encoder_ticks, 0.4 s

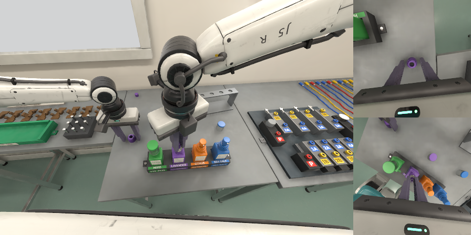R joints 124 9 -111 113 -62 66 57, 324 4 139, 0 0 -100, 56 -83 0, 13. L joints 96 49 -111 113 88 -73 70, 412 216 16, 0 0 -100, -12 99 0, 54. Torso joints 370. Base. Camera 147 3 484, 64 3 -77, 4 -100 0
3463,2153,782,3329,1347,2796,2692,13,3146,2611,783,3335,3046,1214,2845,54,370,0,0,2048

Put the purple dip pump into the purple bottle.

3452,2141,757,3335,1327,2766,2702,8,3144,2610,782,3333,3044,1216,2845,54,371,0,0,2048
